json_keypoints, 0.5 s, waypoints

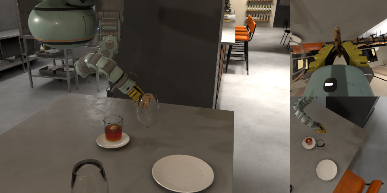R 457 -193 151, 66 29 -70, -36 93 4, 9. Camera 796 -1224 565, -28 89 -35, 96 30 0
{"arm": {"points": [378.1, -227.6, 234.7, 462.3, -206.8, 150.5, 451.7, -179.4, 151.8]}}

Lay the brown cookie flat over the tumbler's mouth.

{"arm": {"points": [320.9, -254.0, 214.2, 420.0, -241.5, 146.1, 420.6, -215.7, 157.6]}}
